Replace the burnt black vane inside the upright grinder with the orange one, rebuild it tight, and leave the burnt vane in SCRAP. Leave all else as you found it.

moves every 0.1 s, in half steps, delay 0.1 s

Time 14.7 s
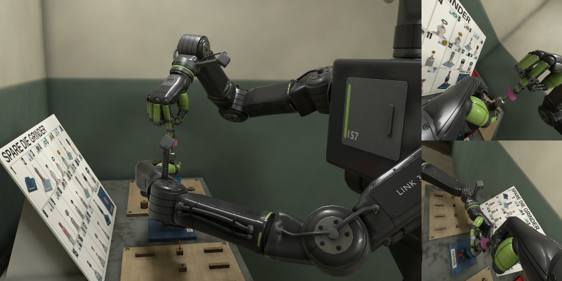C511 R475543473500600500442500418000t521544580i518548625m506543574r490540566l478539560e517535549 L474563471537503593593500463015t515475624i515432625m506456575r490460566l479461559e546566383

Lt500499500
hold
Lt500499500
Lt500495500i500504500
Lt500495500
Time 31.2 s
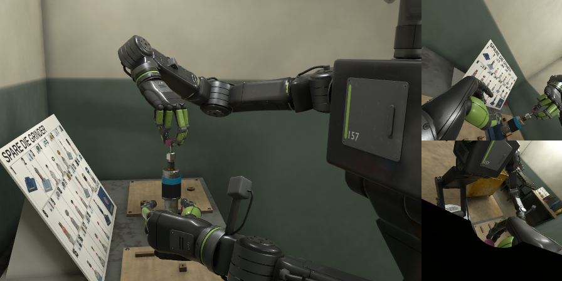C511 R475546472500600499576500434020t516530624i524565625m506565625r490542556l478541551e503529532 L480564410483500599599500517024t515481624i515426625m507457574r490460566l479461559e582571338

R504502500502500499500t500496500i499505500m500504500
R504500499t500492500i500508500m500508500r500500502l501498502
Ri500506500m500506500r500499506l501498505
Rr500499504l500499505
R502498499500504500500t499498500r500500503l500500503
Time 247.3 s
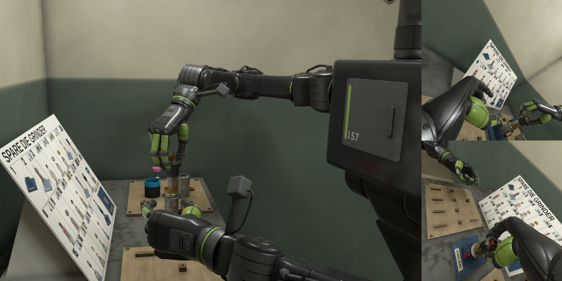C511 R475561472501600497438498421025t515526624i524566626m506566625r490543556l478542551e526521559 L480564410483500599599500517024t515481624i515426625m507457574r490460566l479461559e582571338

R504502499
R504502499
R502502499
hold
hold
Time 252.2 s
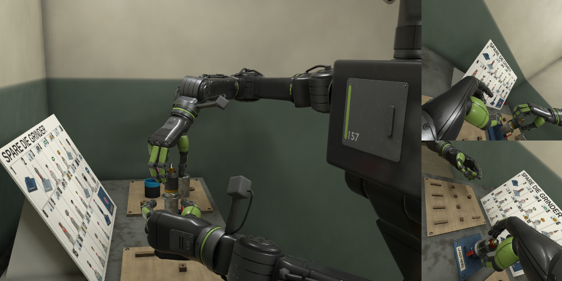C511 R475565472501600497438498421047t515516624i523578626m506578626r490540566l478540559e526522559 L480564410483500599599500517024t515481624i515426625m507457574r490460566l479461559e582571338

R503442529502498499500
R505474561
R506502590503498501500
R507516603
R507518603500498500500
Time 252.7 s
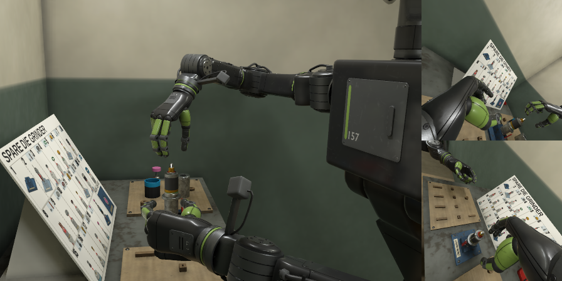C511 R476555485501600498439499421057t515511624i523583626m506583625r490540566l478540559e535519565 L480564410483500599599500517024t515481624i515426625m507457574r490460566l479461559e582571338

R505516599502496499500
R503516600
R504516597503498501500
R506520595503498501500e546496512
R506534579503498501500e533504508
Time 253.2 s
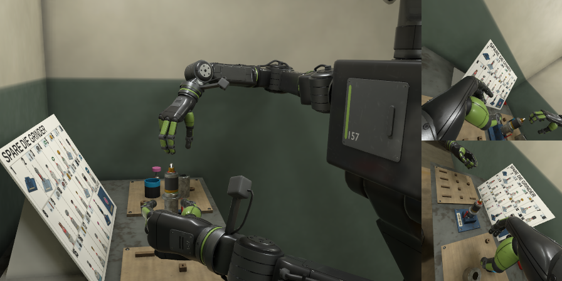C511 R477560514500600499441499419057t515511624i523583626m506584625r490540566l478540559e554516572 L480564410483500599599500517024t515481624i515426625m507457574r490460566l479461559e582571338

R505552556
R504576531
R502586510
R504554499
R504516499
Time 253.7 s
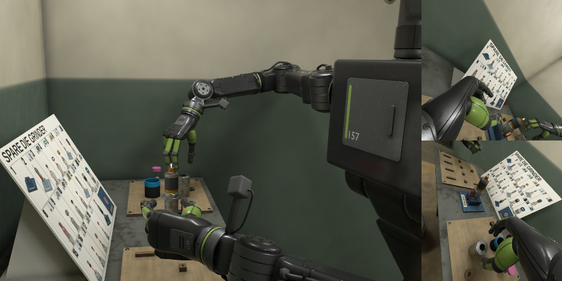C511 R477577527500600500442500419057t515511624i523583626m506584625r490540566l478540559e558516573 L480564410483500599599500517024t515481624i515426625m507457574r490460566l479461559e582571338

hold
hold
R504516499
R502532499t500506500i500496500m500495500
R503524501500498500500
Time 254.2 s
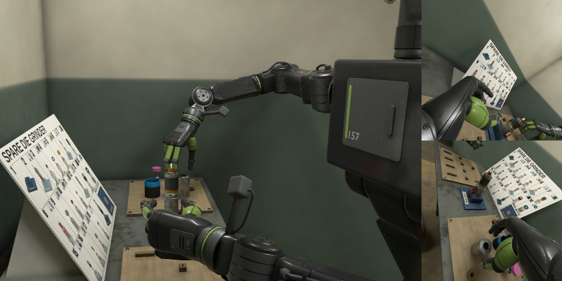C511 R477581527500600500442500419057t515511624i523583626m506584625r490540566l478540559e558516573 L480564410483500599599500517024t515481624i515426625m507457574r490460566l479461559e582571338

Rt500506500i500496500m500495500
Rt500504500i500495500m500495500
Rt500504500i500495500m500495500
R503496497t500504500i500494500m500495500
Rt500504500i500493500m500495500
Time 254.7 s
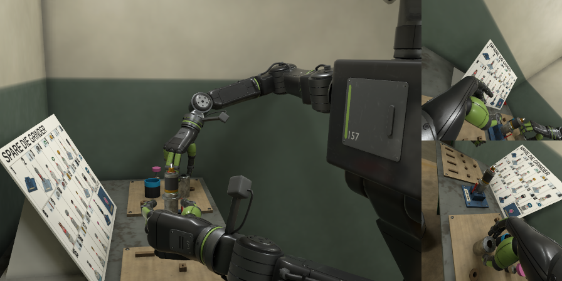C511 R477584527500600500442500418042t515518625i523576626m506575626r490540566l478540559e557516572 L480564410483500599599500517024t515481624i515426625m507457574r490460566l479461559e582571338

Rt500504500i500494500m500495500
Rt500499500i500498500m500494500
Rt500502499i500497499m500499499
Rt501511498i500494498m500497498r500500499
Rt501520496i499491498m500494498r500500497l501500497
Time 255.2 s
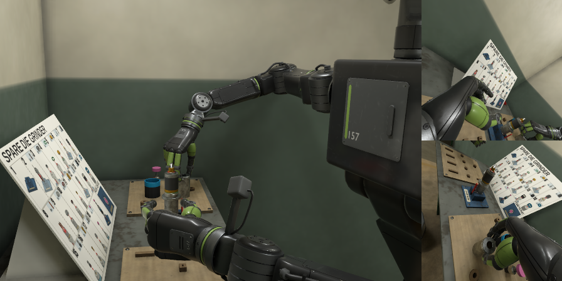C511 R477584527500600500442500418036t515519625i523570626m506570626r490540566l478540559e557516572 L480564410483500599599500517024t515481624i515426625m507457574r490460566l479461559e582571338

Rt502521496i499490498m500492498
Rt502520495m500491497r500500497
Ri499488497r500500497l501501498
Rt502520495m499490497r500500497l501501498
Ri498488497r500500497l500500498
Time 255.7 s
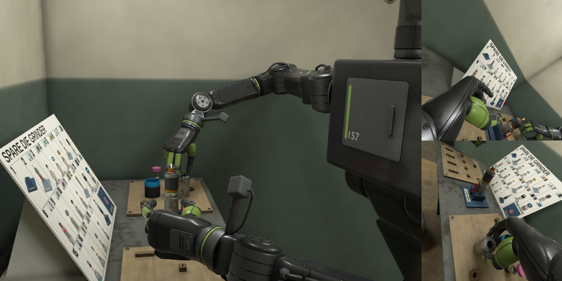C511 R477584527500600500442500418032t515522624i524570626m507570625r490540562l479540556e557516572 L480564410483500599599500517024t515481624i515426625m507457574r490460566l479461559e582571338

Rr500500497l500500498
hold
Rt502517496i498490498m501493498r500501498l500501498
Rt502515497
R502492499r499501498
R502470499r499501499l500501499
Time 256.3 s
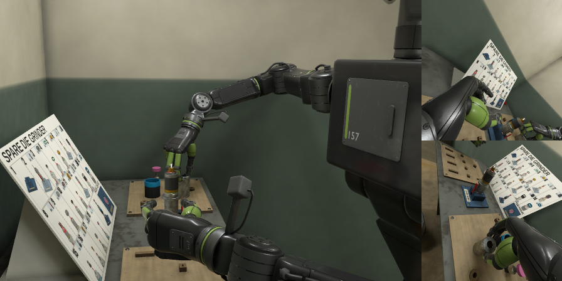C511 R477584527500600500442500418032t515522624i524570626m506570625r491541558l479541552e557516572 L480564410483500599599500517024t515481624i515426625m507457574r490460566l479461559e582571338

R502444499i499491498
R503432497
R502430495t502518495i499490497r500502499
R501426487t502520495i498489497m500491497
R500418474t502522494i498488497m499490497
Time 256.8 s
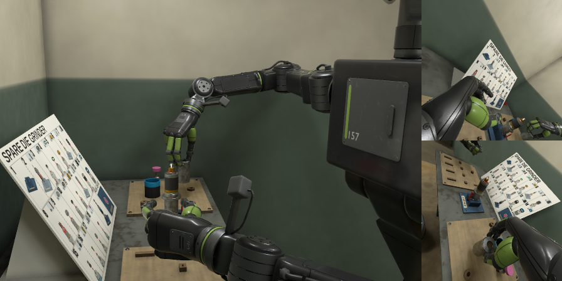C511 R477571527500600500442500418032t515522624i524569626m506570625r490542556l478542551e559515573 L480564410483500599599500517024t515481624i515426625m507457574r490460566l479461559e582571338

R500408461
R499404449
R499416438
R500430429
R499450416
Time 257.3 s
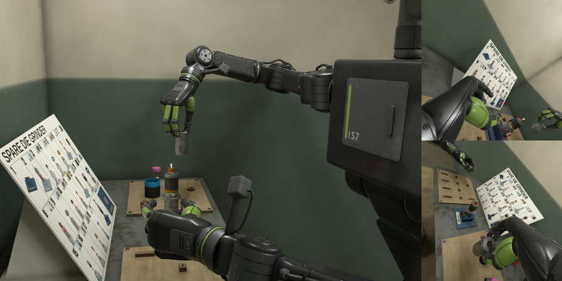C511 R477548515500600500442500418032t515522624i524569626m505569625r490543556l478542551e553516571 L480564410483500599599500517024t515481624i515426625m507457574r490460566l479461559e582571338

R499468406
R500484397
R499494390
R500496386e421502454 Le498500501
R500498392
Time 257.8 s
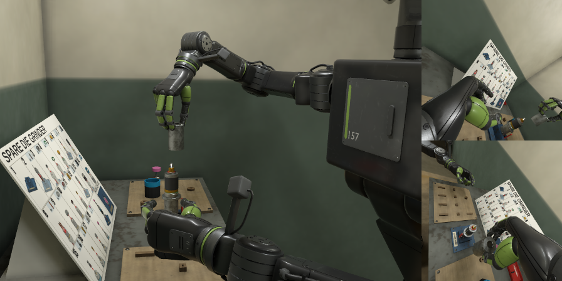C511 R476540489500600501442500418032t515522624i524569626m505569625r490543556l478542551e533518564 L480564410483500599599500517024t515481624i515426625m507457574r490460566l479461559e582571338

R503508426
R504518462
R504514488
hold
hold
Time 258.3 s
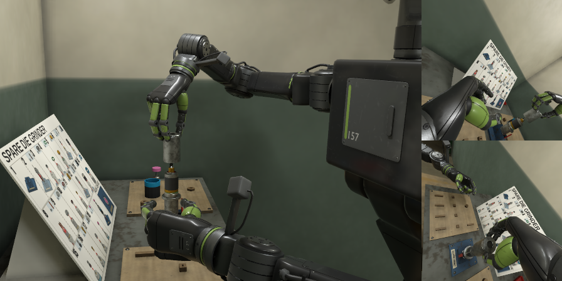C511 R475543472500600500442500418032t515522624i524569626m505569625r490543556l478542551e522518556 L480564410483500599599500517024t515481624i515426625m507457574r490460566l479461559e582571338

hold
R499508498
R499520498
R502528499
R504528499
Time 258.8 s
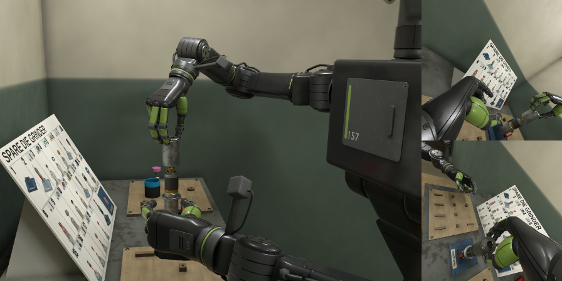C511 R475546472500600500442500418032t515522624i524569626m505569625r490543556l478542551e522519556 L480564410483500599599500517024t515481624i515426625m507457574r490460566l479461559e582571338

R503516501
R502502499
Ri498487496m501490496
hold
hold
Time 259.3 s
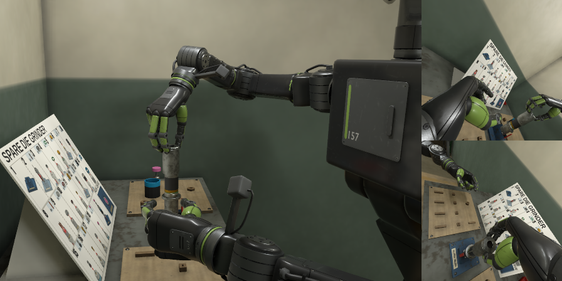C511 R475550472500600500442500418032t515522624i524569626m506569625r490543556l478542551e523520557 L480564410483500599599500517024t515481624i515426625m507457574r490460566l479461559e582571338

hold
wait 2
R502500499
R502504499
R504508500
R504508500
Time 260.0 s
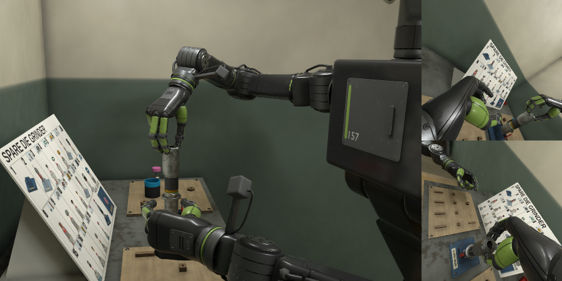C511 R474551472500600500442500418032t515522624i524569625m506569625r490543556l478542551e523520557 L480564410483500599599500517024t515481624i515426625m507457574r490460566l479461559e582571338

R504508499
R503508497
R502508499
R502508499
R504506499
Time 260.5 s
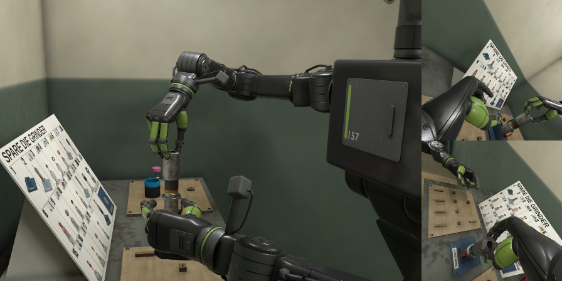C511 R474554472500600500442500418032t515522624i524569625m506569625r490543556l478542551e524521557 L480564410483500599599500517024t515481624i515426625m507457574r490460566l479461559e582571338

R504506499
R504508499
R504508499
R502508499
R502508499
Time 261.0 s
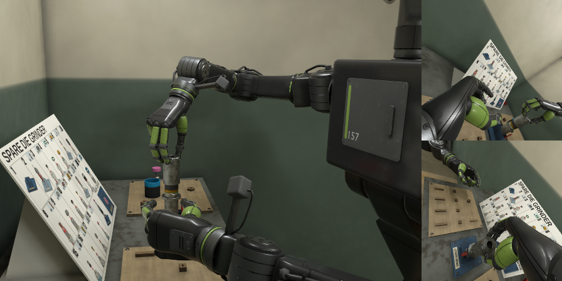C511 R475557472500600500442500418032t515522624i524569625m506569625r490543556l478542551e524521558 L480564410483500599599500517024t515481624i515426625m507457574r490460566l479461559e582571338

R504508499
R504506499
R502506499
R502508499
R504508499
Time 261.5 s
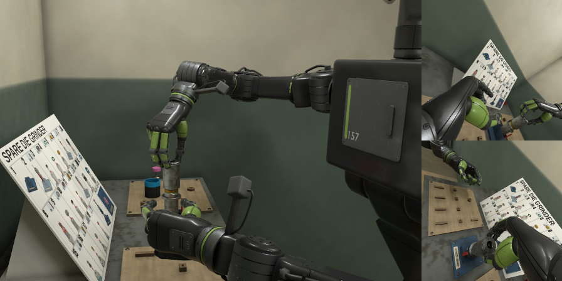C511 R475559472500600500442500418032t515522624i524569625m506569625r490543556l478542551e524522558 L480564410483500599599500517024t515481624i515426625m507457574r490460566l479461559e582571338

R504508499
R502508499
R502508499
R502508499
R504508499
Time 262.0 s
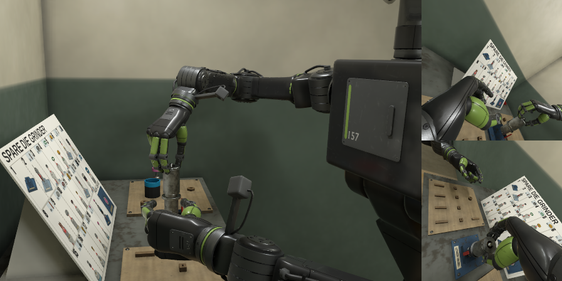C511 R474562472500600500442500418032t515522624i524569625m506569625r490543556l478542551e525523558 L480564410483500599599500517024t515481624i515426625m507457574r490460566l479461559e582571338

hold
R502496499t503522494i497488497m500492497
hold
hold
hold
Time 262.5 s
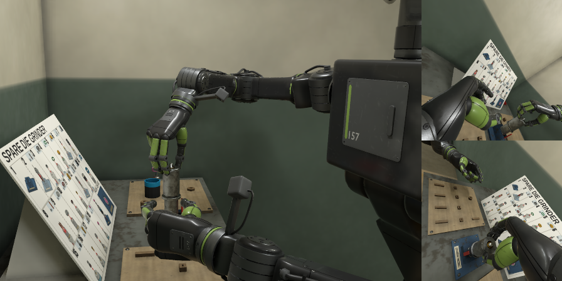C511 R474563472500600500442500418032t516522624i524569625m506569625r490543556l478542551e525523558 L480564410483500599599500517024t515481624i515426625m507457574r490460566l479461559e582571338

R504498500
hold
hold
R502498499500502500500
R503498501500508500500
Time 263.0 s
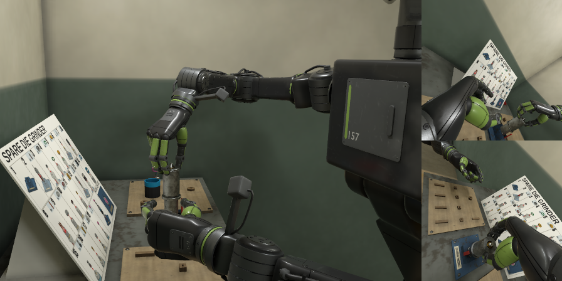C511 R475563472500600500443500418032t516522624i523569625m506569625r490543556l478542551e525523558 L480564410483500599599500517024t515481624i515426625m507457574r490460566l479461559e582571338

R504498500500538500500
R504500499502570499500
R504500499503584501500
R502500499503588501500
R502500499501590502500
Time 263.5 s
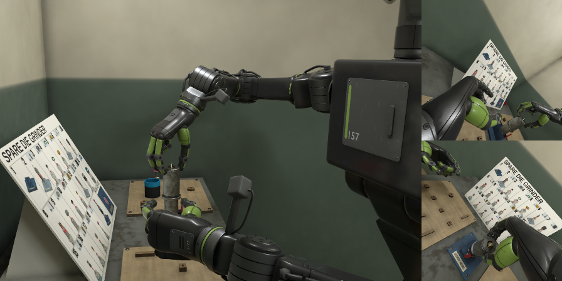C511 R475563472500600500413500451032t515522624i523569625m506569625r490543556l478542551e522523556 L480564410483500599599500517024t515481624i515426625m507457574r490460566l479461559e582571338

R502498499501586502500t502518496i499490498m500492498
R502498499502556499500t501507499i499496499m500497499e459502456
R501498497502522499500t500499500i500501500m500501500
Rt500497500i500503500m500503500
Rt501496500i500505500m500505500
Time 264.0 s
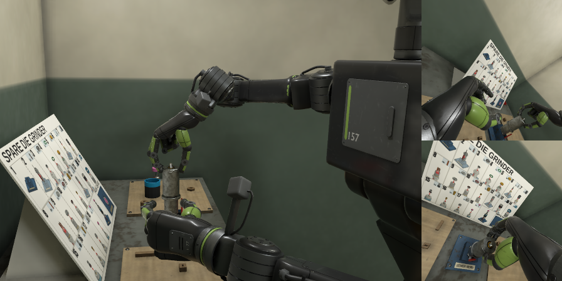C511 R474563472500600500400500509034t515521624i524570625m506570625r490543556l478542551e512525546 L480564410483500599599500517024t515481624i515426625m507457574r490460566l479461559e582571337

Rt501493500i500509500m500509500r500499502l500500502
Rt500494500i500507500m500507500r500498506l501498505
Rt499497500r500499504l501497505
Rr500497504l501498505
Rt500501500r500498504l500500503
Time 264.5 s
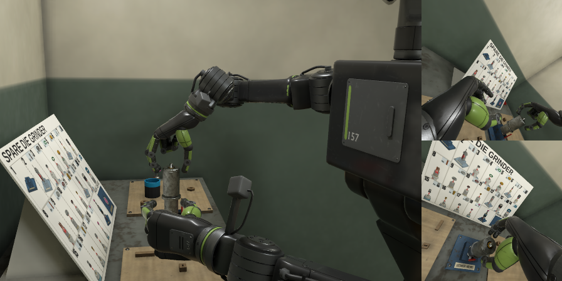C511 R474563472500600500400500509051t515513624i524579626m507579625r490541561l479540555e512525546 L480564410483500599599500517024t515481624i515426625m507457574r490460566l479461559e582571337

Rl500500502
Rl500500502
R504498500500494500500r500501502
R504498499500458500500
R502498499499416498500
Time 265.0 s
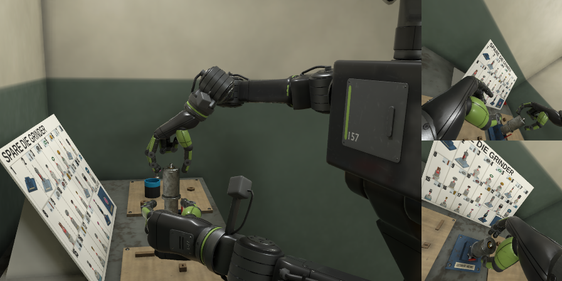C511 R475563472500600500400500507050t515514624i524579626m507580625r490540565l479539559e512525546 L480564410483500599599500517024t515481624i515426625m507457574r490460566l479461559e582571337

R503496503499402498500
R503496503498404501500
R500496500496408501500
R499496498496410500500
R499498498497412499500
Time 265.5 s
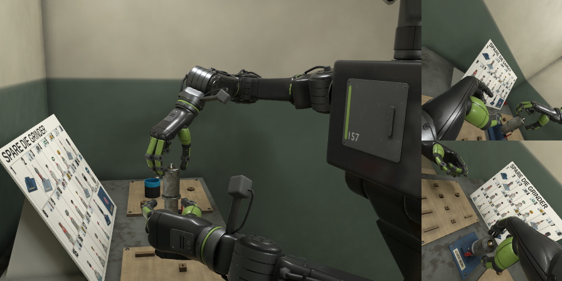C511 R475563472500600501429501430050t515514624i524579626m507580625r490540566l479539560e524523558 L480564410483500599599500517024t515481624i515426625m507457574r490460566l479461559e582571337

R502498499498412501500e481502484
R502496499498410501500
R502496499498402501500
R504498499499396498500
R504498499499392498500
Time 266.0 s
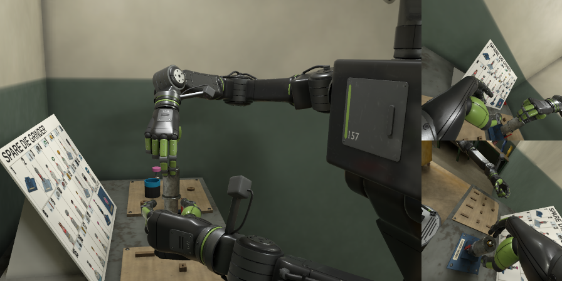C511 R475563473500600500508500400050t515514624i524579626m507580625r490540566l479539560e518525552 L480564410483500599599500517024t515481624i515426625m507457574r490460566l479461559e582571338

R501496497500390500500e437508418
R502496499500418500500
R504496499500462500500
R504498500
hold
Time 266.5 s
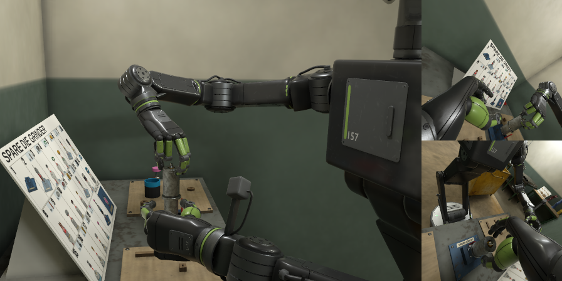C511 R474563472501600499576499435050t515514624i524579626m507580625r490540566l479539560e505528536 L480564410483500599599500517024t515481624i515426625m507457574r490460566l479461559e582571338

hold
hold
hold
R502500499
hold
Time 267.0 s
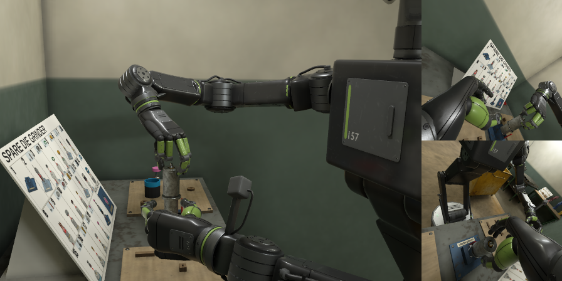C511 R475563472500600500576500435050t515514624i524579626m507580625r490540566l479539560e505528536 L480564410483500599599500517024t515481624i515426625m507457574r490460566l479461559e582571338

hold
R502498499t500501500i500499500m500499500
Rt500505500i500495500m500495500
hold
Rt500505500i500495500m500495500
Rt500504500i500494500m500495500
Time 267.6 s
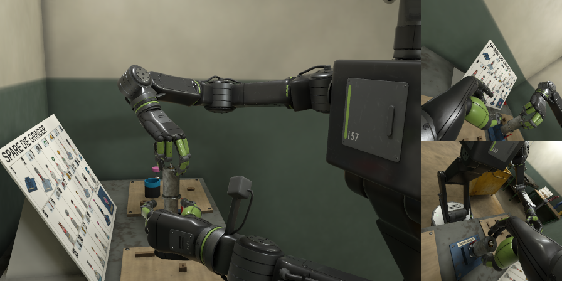C511 R474563472500600500576500435043t515518624i524576626m507576625r490540566l479539560e505528536 L480564410483500599599500517024t515481624i515426625m507457574r490460566l479461559e582571338

Rt500504500i500494500m500495500
Rt500504500i500499500m500495500
Rt500501500i500498500m500499500
Rt500509498i499494499m500497499r500500499l500500499
Rt501516496i499490497m500493497r500500497l500500497
Ri499491498l501500497
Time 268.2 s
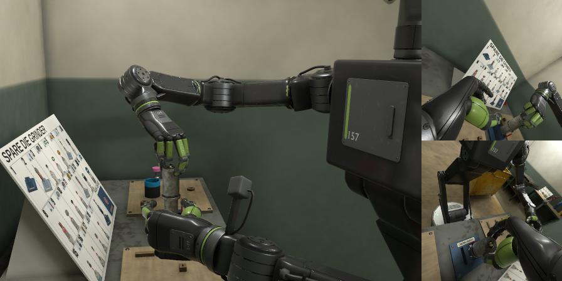C511 R474563472500600500576500435034t515522625i524571626m506571625r490540566l479539559e505528536 L480564410483500599599500517024t515481624i515426625m507457574r490460566l479461559e582571338

Rt501516497i499490498m500492498r500500497
Rr500500497l501501498
Rt501516496m499492498l500500498
Rt501517496r500500497l500500498
R503498501501530502500i498490498m500491498l500500498
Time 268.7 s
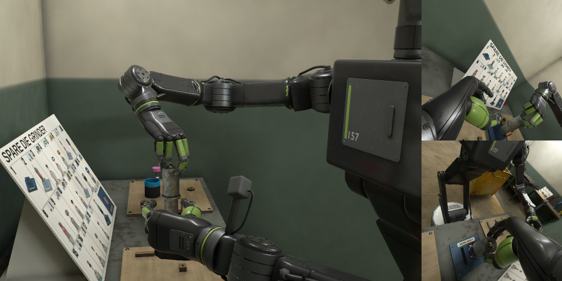C511 R474563472500600500576500435032t515523624i524570626m506571625r490540561l479540555e505528536 L480564410483500599599500517024t515481624i515426625m507457574r490460566l479461559e582571338

R502498499503574501500m500491497r500501497l500501498
R503498501501602502500t503519495i498489497m500490497l500501498e556488575
R503500501501610502500t503521494i498488496m500489496l500501498
R503498501500606500500i498487497r500501499
R502498499498598501500i498488497m500490497l500501499
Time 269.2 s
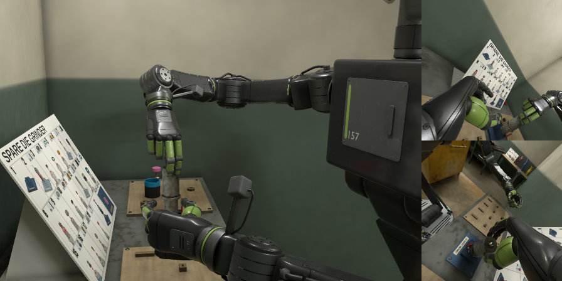C511 R475563472500600501518501402032t515523624i524570625m506570625r490541557l478541552e516526550 L480564410483500599599500517024t515481624i515426625m507457574r490460566l479461559e582571338

R502498499499594503500r499501499
R502498499501590502500
R502498499501588502500
R502498499500590500500r500501499
R502498499500592500500
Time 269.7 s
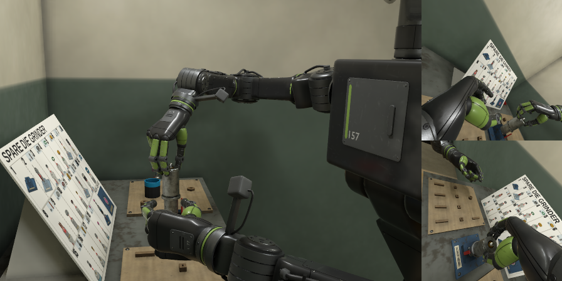C511 R474563472500600500436500424032t515523624i524570625m506570625r490542556l478542551e525523558 L480564410483500599599500517024t515481624i515426625m507457574r490460566l479461559e582571338

R501498497503594501500
R501498497503602501500
R502498499501592502500t502513497i499493498m500494498e440512436
R502498499501550502500t500502500i500499500m500499500
Rt500499500i500502500m500502500
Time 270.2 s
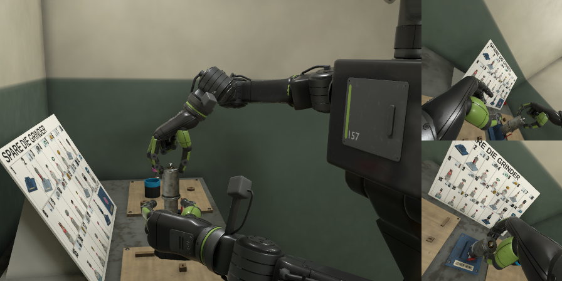C511 R474563472500600500400500502032t515523624i524570625m506570625r490543556l478542551e513526547 L480564410483500599599500517024t515481624i515426625m507457574r490460566l479461559e582571338

Rt500497500i500504500m500504500
Rt500493500i500508500m500508500r500499501l500499501
Rt500492500i500508500m500508500r500499502l500500503
Rm500505500r500498506l500499504
Rt500498500i499502500r500499504l501497504
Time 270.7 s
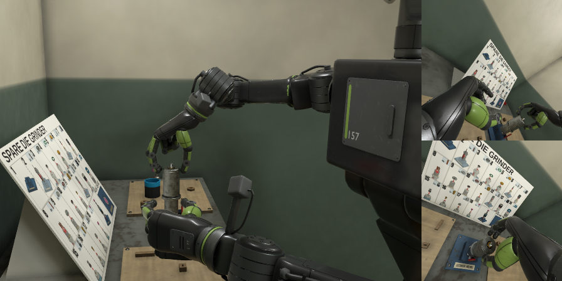C511 R474563473500600500400500508047t515515625i524578625m506578625r490542557l478541552e512526546 L480564410483500599599500517024t515481624i515426625m507457574r490460566l479461559e582571338

Rt500501500l501498505
Rr500500502
R502496499500484500500
R502498499499440498500r500500502l500500502
R504498500499408498500r500500502
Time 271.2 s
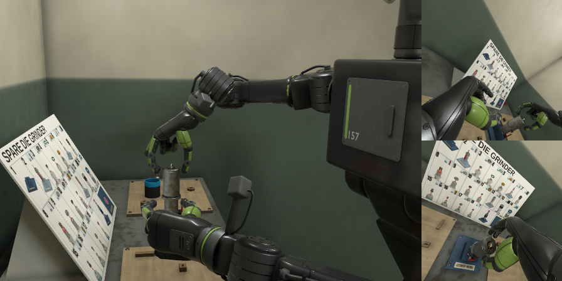C511 R474563472500600500400500503050t515514624i523580625m506580625r490541562l478539558e513526547 L480564410483500599599500517024t515481624i515426625m507457574r490460566l479461559e582571338

R503496503498402501500r500500502
R503498501498406501500r500500502l501500500
R500498500497410499500
R499498498497412499500r500500501
R501496497497412499500
